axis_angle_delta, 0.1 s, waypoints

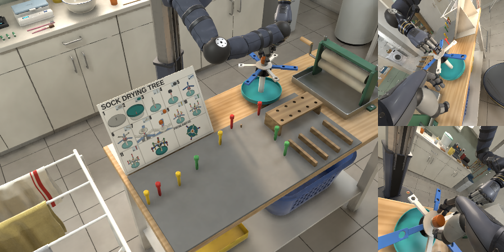R 405 -63 1062, 1 0 -100, -54 84 0, 37, tips 15 21 124, 24 73 125, 6 73 125, -10 40 66, -22 40 59. L 404 158 1062, 0 0 -100, -20 98 0, 35, tips 15 -22 124, 23 -72 125, 6 -72 125, -10 -40 66, -21 -39 60. Base. Camera 685 -1386 1984, -32 63 -71, 91 41 -5

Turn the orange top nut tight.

right position: -0.1 0.1 0.0; rotation: -0.01 0.01 1.00 35.2; gripper: 3.7; thumb: 0.0 0.0 0.0; index: 0.0 0.0 0.0; middle: 0.0 0.0 0.0; ring: 0.0 0.0 0.0; little: 0.1 0.0 0.1
left position: 0.0 0.0 -0.1; rotation: -0.58 0.81 -0.01 0.6; thumb: -0.1 -0.1 0.0; index: 0.0 0.0 0.0; middle: 0.0 0.0 0.0; ring: 0.0 0.0 0.0; little: 0.0 0.0 0.0
base: 0.0 0.0 0.0
